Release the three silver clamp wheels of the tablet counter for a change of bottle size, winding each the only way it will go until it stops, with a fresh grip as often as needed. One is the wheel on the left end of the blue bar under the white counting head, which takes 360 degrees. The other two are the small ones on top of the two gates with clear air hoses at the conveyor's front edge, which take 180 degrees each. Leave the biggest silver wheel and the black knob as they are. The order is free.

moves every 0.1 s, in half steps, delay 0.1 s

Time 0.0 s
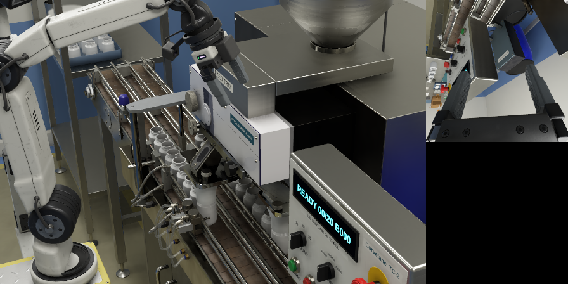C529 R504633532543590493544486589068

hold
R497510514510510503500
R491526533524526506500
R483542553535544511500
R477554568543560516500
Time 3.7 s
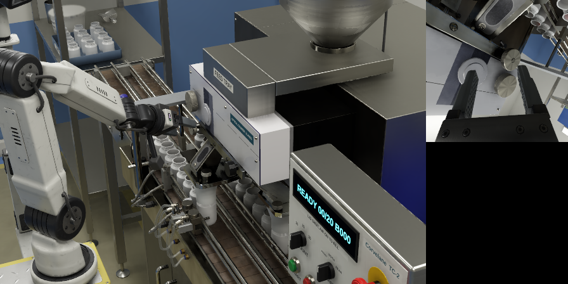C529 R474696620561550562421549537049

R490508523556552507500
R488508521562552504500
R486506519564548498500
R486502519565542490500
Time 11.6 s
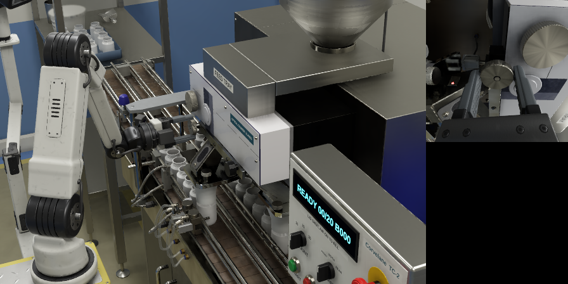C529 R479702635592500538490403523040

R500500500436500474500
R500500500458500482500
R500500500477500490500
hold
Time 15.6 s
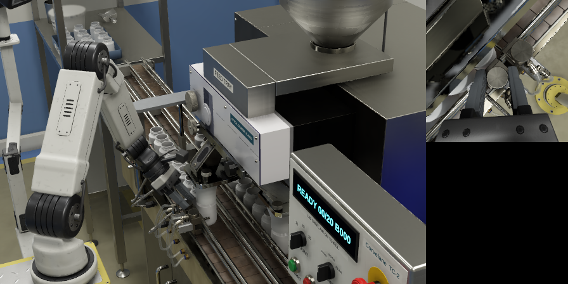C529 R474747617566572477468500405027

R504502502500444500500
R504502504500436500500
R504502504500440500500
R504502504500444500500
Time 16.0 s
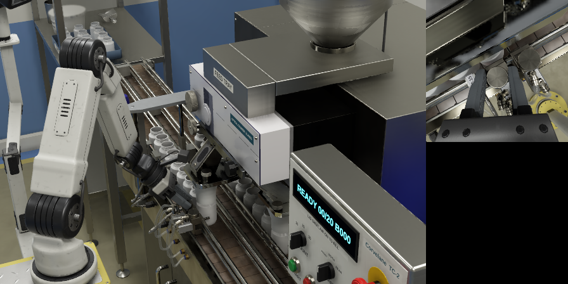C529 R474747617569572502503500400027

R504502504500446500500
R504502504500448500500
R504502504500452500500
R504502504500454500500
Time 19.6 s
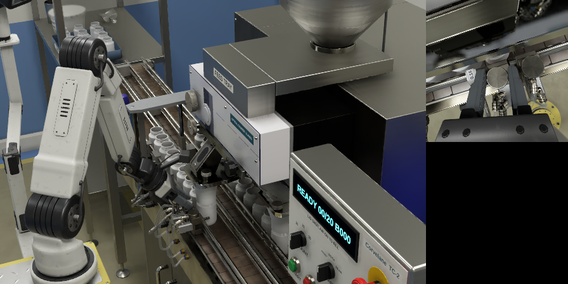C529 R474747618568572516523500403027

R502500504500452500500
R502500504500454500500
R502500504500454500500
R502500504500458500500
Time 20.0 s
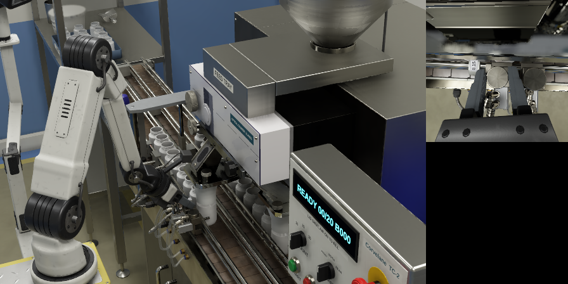C529 R474747618559572538554500416027

R502500504500468502500
R502500502500478502510
R502500502500488500507
hold
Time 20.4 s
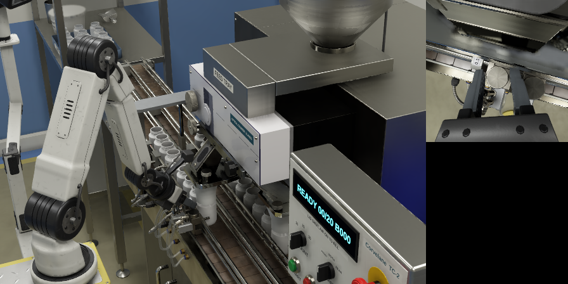C529 R474747618549572549570500429035

hold
R500500500500506500500
R502500500500520500500
R502500500500534500500
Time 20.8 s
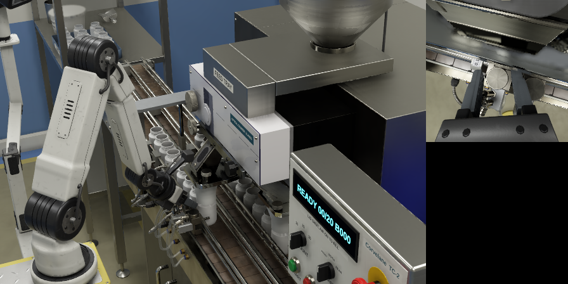C529 R474747619551572548568500427034

R502500498500542500500
R500500496500544500500
R500500496500544500500
R500500496500546500500
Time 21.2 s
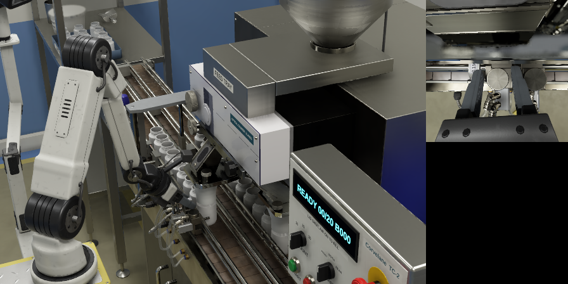C529 R474747618563572530544500410034

R502500496500548500500
R500500496500552500500
R500500496500556500500
R500500496500562502500
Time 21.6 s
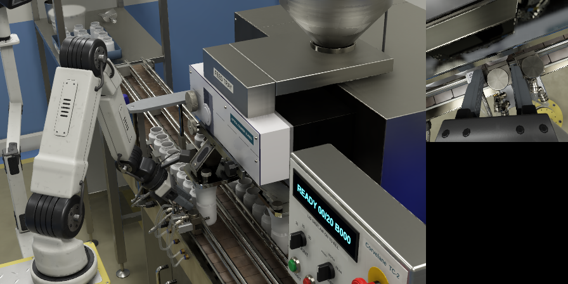C529 R475747618570571506509500400034

R498502496500562502500
R496502496500548500500
R498500496500528500466
R500500498500512500500
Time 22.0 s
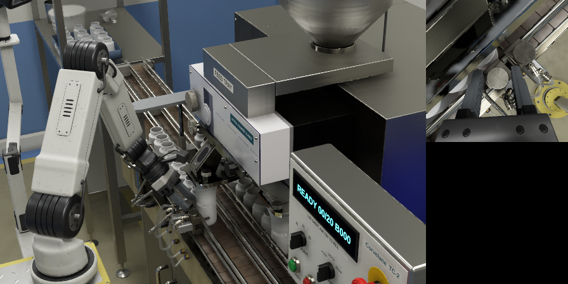C529 R474747617567572480471500404034

R500500500500504500500
hold
R500500500500496500500
R502500502500472500500
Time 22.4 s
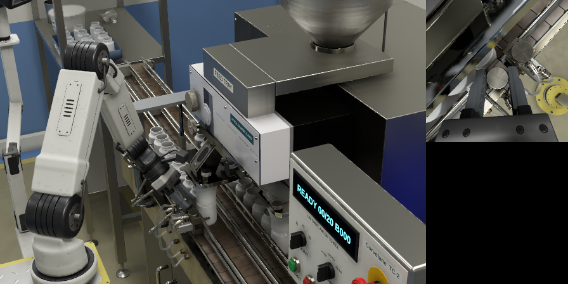C529 R474747617566572478468500405026

R504500504500444500500
R504500504500434500500
R502500504500436500500
R502500504500442500500
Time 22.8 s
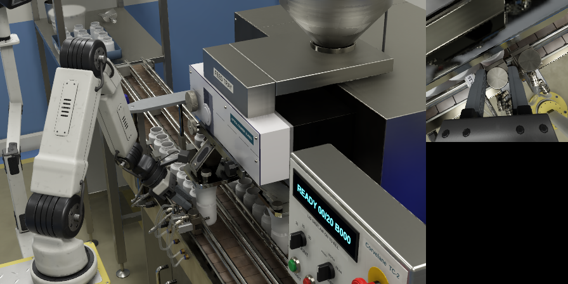C529 R474747617570572503505500400026

R502500504500448500500
R502500504500452500500
R502500504500452500500
R502500504500454500500
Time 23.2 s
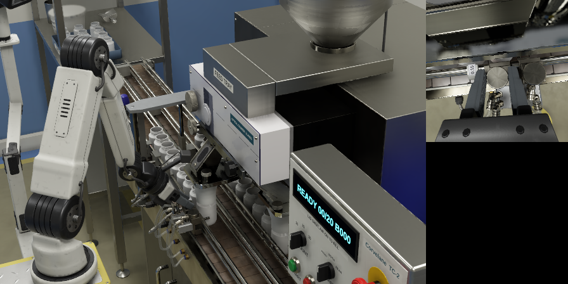C529 R474747618564572528540500409027

R502500504500456500500
R502500504500456500500
R502500504500462500500
R500500502500472500500
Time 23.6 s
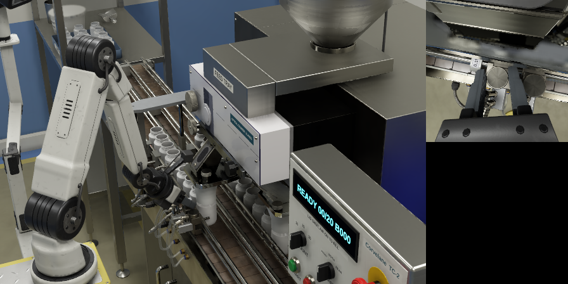C529 R474747618552572546566500425027

R500500502500482500500
R500500502500490500500
hold
hold
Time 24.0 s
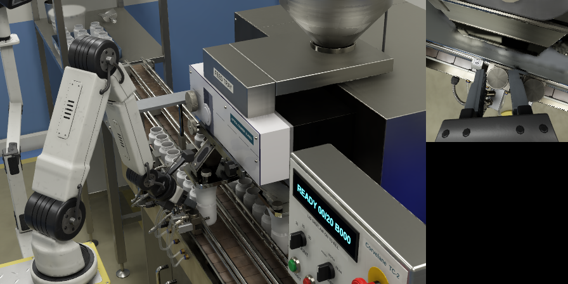C529 R474747619548572550572500431027

R500500500500496500510
R500500500500496500507
hold
hold
R500496502500502500500
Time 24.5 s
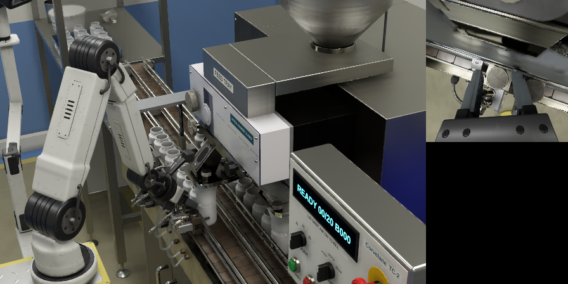C529 R474747619547572551573500432034

R500490500500512500500
R502484500500522500500
R502486498500532500500
R502488496500538500500
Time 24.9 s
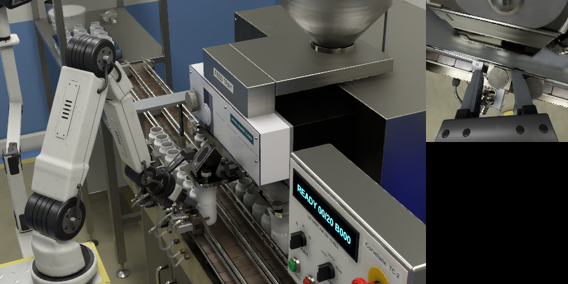C529 R474745619551572547567500426034

R503492488500544500500
R508496477500550500500
R513498467500554500500
R516500461500558500500
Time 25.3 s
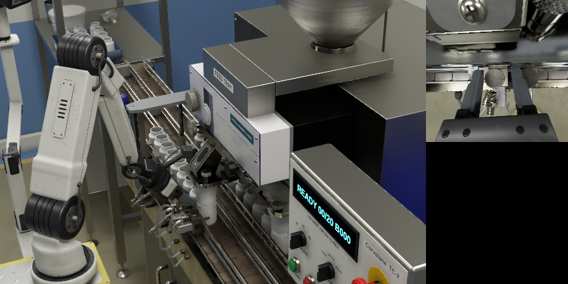C529 R475744616563572528541500409034

R516502459500560500500
R511504465500560500500
R506508476500560500500
R503514488500558500500
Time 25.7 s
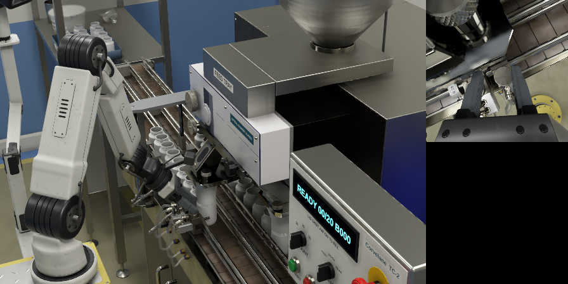C529 R478744608570572500499500400034

R501518494500552500500
R498516496500538500500
R498510498500524500466
R500504500500512500500
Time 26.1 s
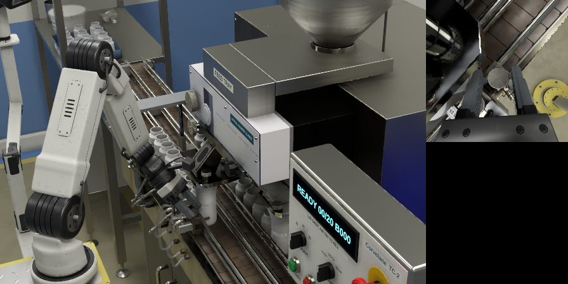C529 R479747607565572475463500407034

R500500500
hold
R500500500500494500500
R502500502500468500500
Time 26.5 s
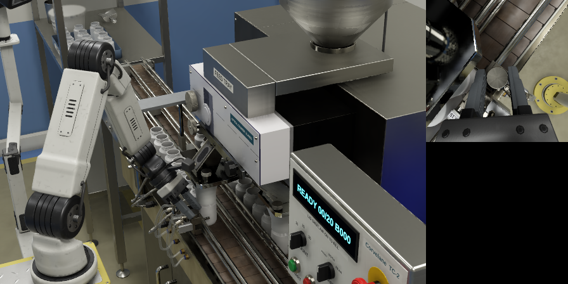C529 R479747607564572472459500409027

R504500504500442500500
R502500504500436500500
R502500504500440500500
R502500504500444500500
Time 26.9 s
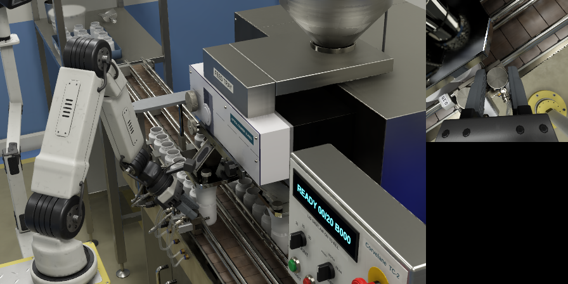C529 R479747607570572497495500400027

R502500504500448500500
R502500504500450500500
R502500504500452502500
R502500504500454502500
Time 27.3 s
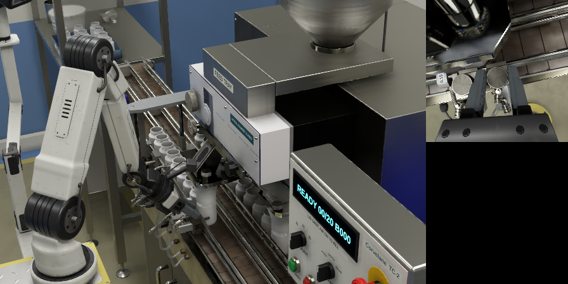C529 R478747608566572522532500405027

R502500504500454500500
R502500504500462500500
R502500504500472500510
R502500502500482500507
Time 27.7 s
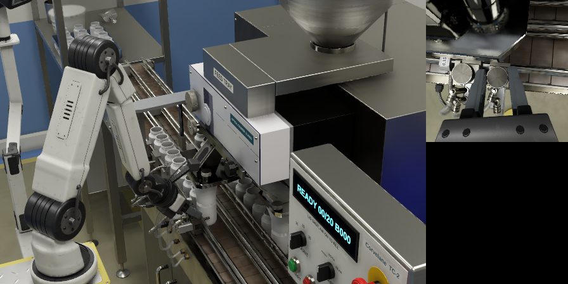C529 R478747608557572540557500418027

R502500502
hold
hold
R500500500500510500500
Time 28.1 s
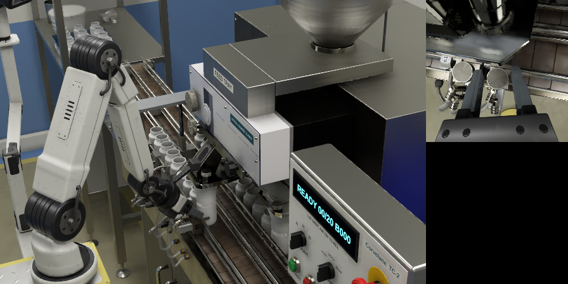C529 R478747608554572543562500422034

R502500500500528500500
R502500498500540500500
R500500496500544500500
R500500498500546500500
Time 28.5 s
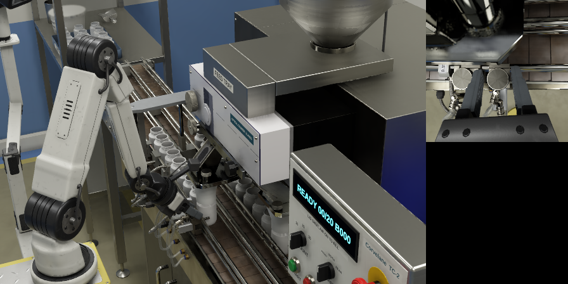C529 R479747608562572531544500410034

R500500498500546500500
R500500496500548500500
R501500494500552500500
R500500496500554500500
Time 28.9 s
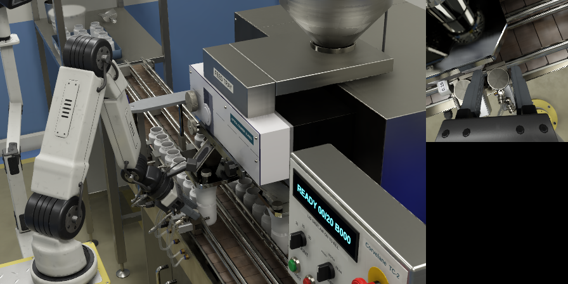C529 R479747608569572508511500401034

R500500496500558500500
R499500494500562500500
R496502496500552500500
R498502498500534502466
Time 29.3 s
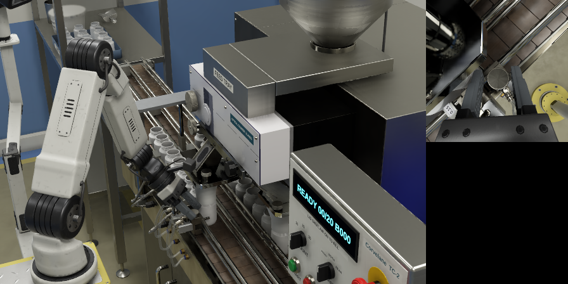C529 R479747607566572479469500405034

R500500498500518502500
R500500500
hold
hold
R502500502500480498500
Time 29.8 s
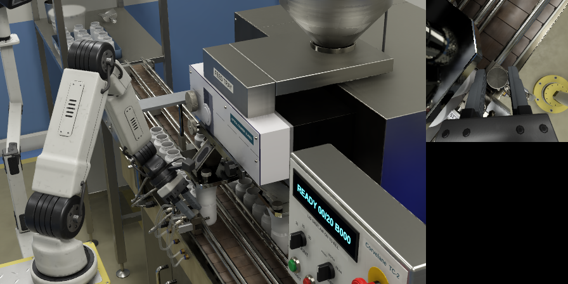C529 R478747607563572471459500409027

R504500502500452498500
R504500504500438500500
R504500504500438500500
R502500504500442500500
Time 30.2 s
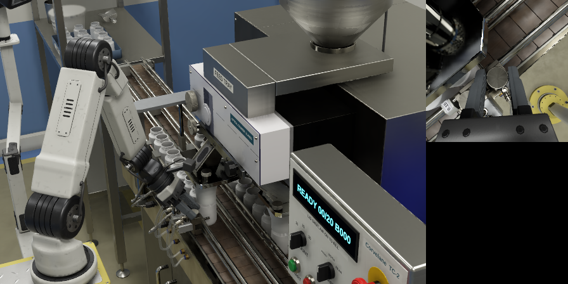C529 R479747607569572489484500401027

R502500504500446500500
R502500504500448500500
R502500504500450500500
R502500504500452500500
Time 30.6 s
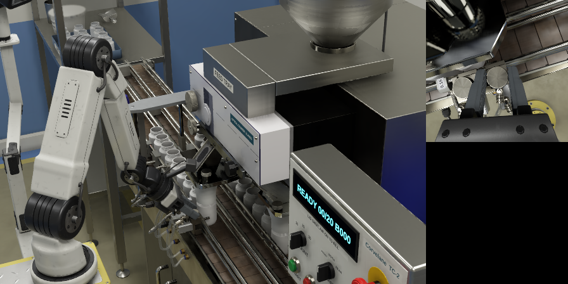C529 R478747607568572516524500403027

R502500504500454500500
R502500504500458500500
R502500504500466500500
R502500504500476500510
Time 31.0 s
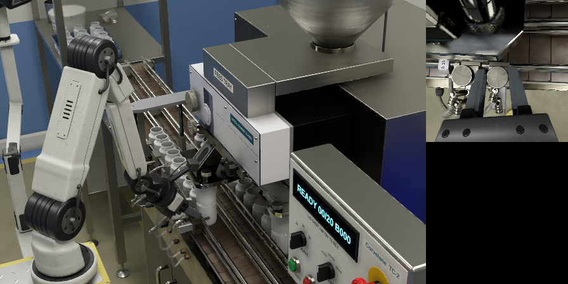C529 R478747608559572537553500415027

R502500502500488500507
hold
hold
hold
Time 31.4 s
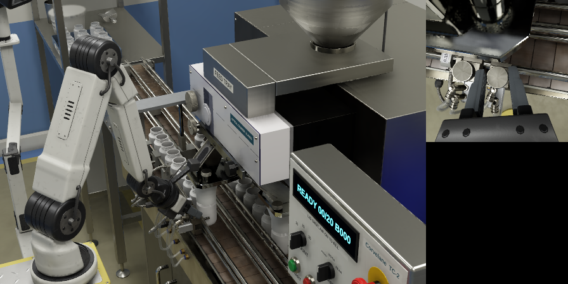C529 R478747608555572543562500421033

hold
R500500500500502500500
R500500500500518500500
R502500500500534500500
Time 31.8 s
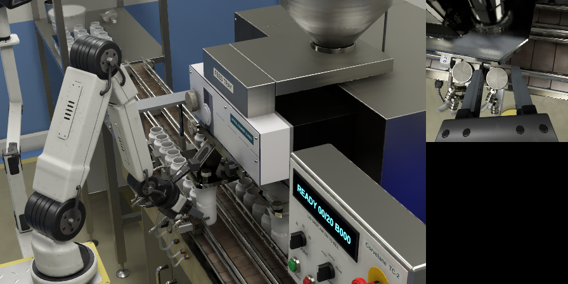C529 R478747608556572542560500420034

R502500498500544500500
R500500496500546500500
R500500496500546500500
R500500496500546500500
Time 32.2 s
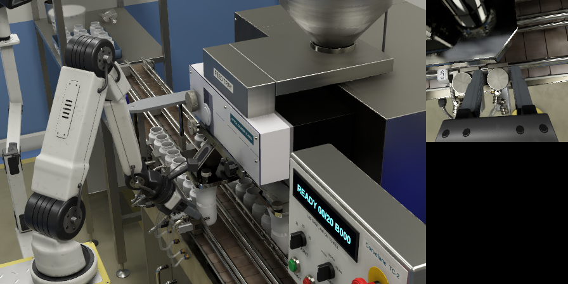C529 R479747608566572523533500405034

R500500496500550500500
R500500496500552502500
R500500496500556502500
R498502496500560500500
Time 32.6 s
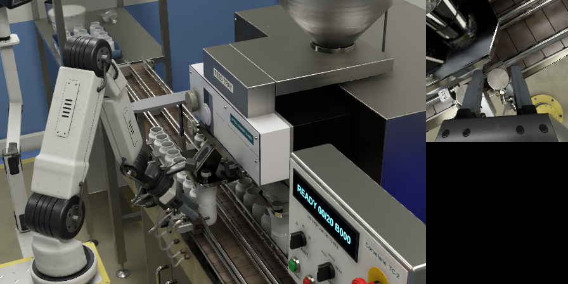C529 R479747607569572498496500400034

R496502496500560500500
R496500496500544500500
R498500498500524500466
R500500498500510500500
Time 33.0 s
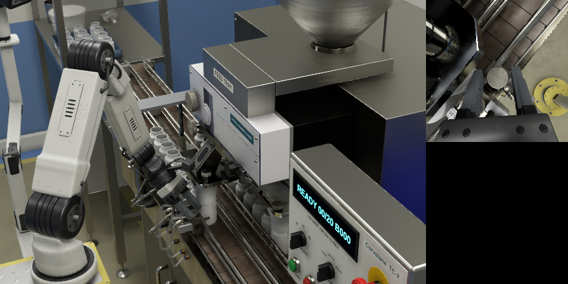C529 R478747607564572473461500408034

hold
hold
R502500500500494500500
R502500502500470500500
R504500502500446500500
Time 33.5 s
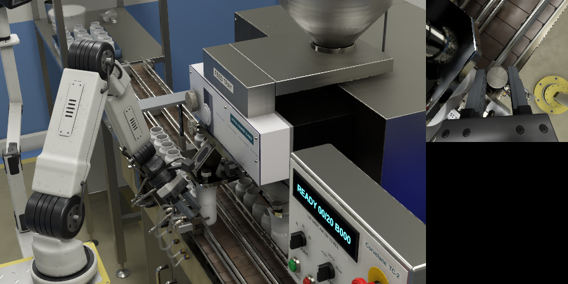C529 R478747607564572472460500408026

R504500504500438500500
R504500504500440500500
R504500504500444500500
R504500504500446500500
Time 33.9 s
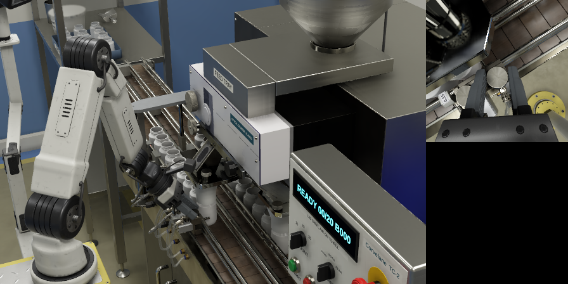C529 R478747607569572499499500400027

R504500504500448500500
R504500504500450500500
R504500504500452500500
R504500504500454500500
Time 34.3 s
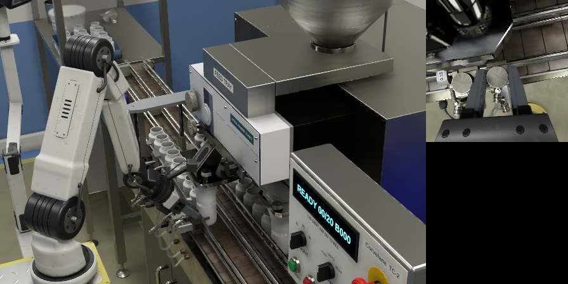C529 R478747608565572524535500406027

R502500504500454500500
R501500506500454498500
R502500504500460500500
R502500504500468500500
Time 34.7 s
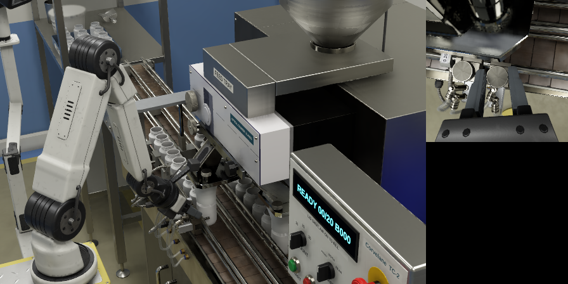C529 R478747608554572544563500422027

R500500504500476500500
hold
hold
hold
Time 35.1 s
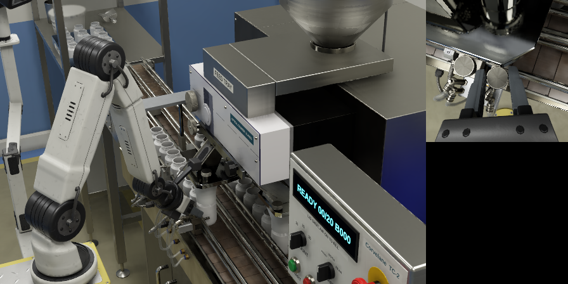C529 R478747608547573551574500432027

R500500502502496498510
R500500502502496498507
R500500500500496500500
hold
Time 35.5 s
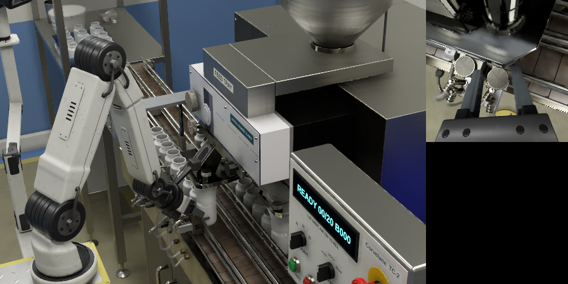C529 R478747609546572552574500433034

R500496500500502500500
R500490500500512500500
R500484500500520500500
R500482498500530500500
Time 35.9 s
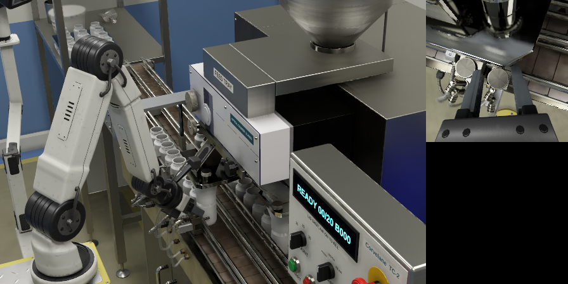C529 R478746609549572549571500430034

R498482498500536500500
R494482499500536502500
R488484501500534502500
R486486501500534500500
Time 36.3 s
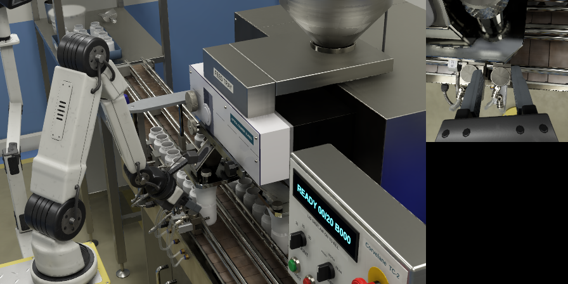C529 R477742608559572536552500414034

R482488500500534502534
R474488501500532504500
R468486503498532504500
R464486503498534504500
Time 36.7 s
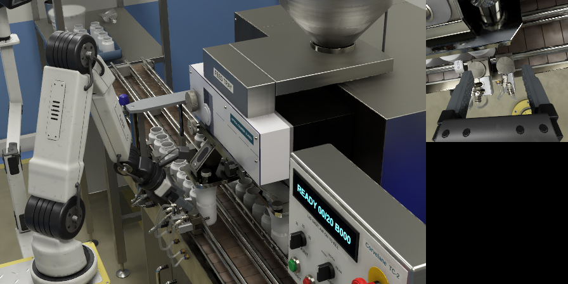C529 R473739609565573521530501405068

R455488504500536504500
R447486505499538506500
R447488505499534506500
R458492502499528506500
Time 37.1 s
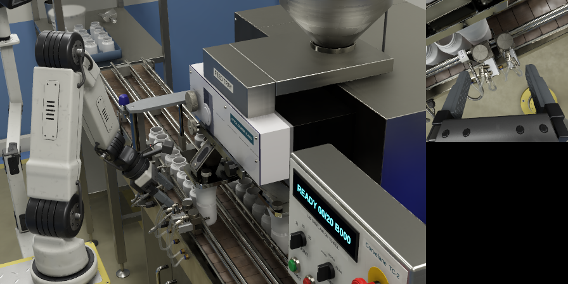C529 R463736610565576503504500400068

R474496501500518504500
hold
hold
hold
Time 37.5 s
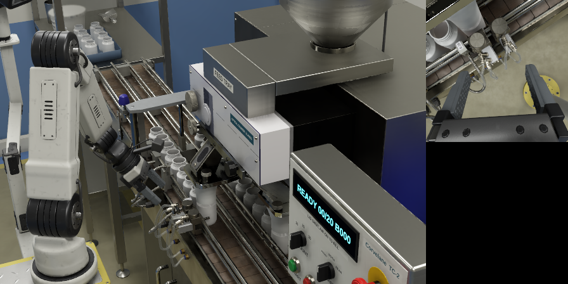C529 R458735610564577496494500400068

hold
hold
hold
hold
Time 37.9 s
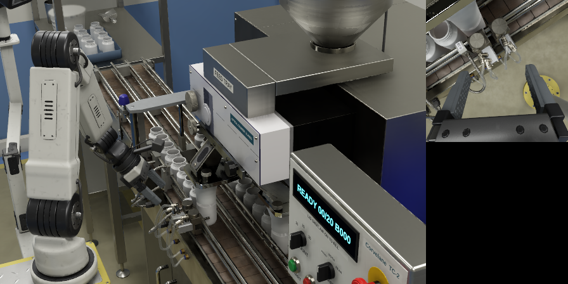C529 R458735610564577496494500400068

hold
hold
hold
hold
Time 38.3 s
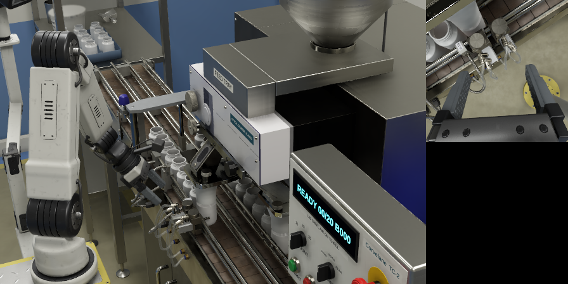C529 R458735610564577496494500400068

hold
hold
hold
hold
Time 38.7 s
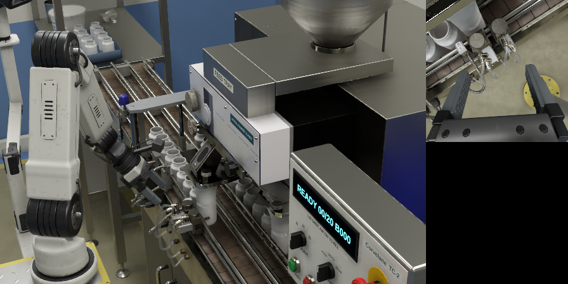C529 R458735610564577496494500400068

hold
hold
hold
hold
